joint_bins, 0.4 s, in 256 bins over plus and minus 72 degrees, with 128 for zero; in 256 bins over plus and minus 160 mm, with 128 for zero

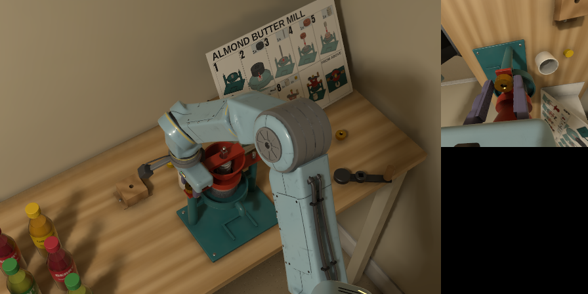R joints 19 29 24 107 -31 54 87, 538 -7 969, 0 0 -100, 100 4 0, 35. Torso joints 508. Base. Camera -136 358 2062, 51 -35 -79, -55 -83 1

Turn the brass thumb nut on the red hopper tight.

140 131 149 130 113 132 51 123 127 128 128 128
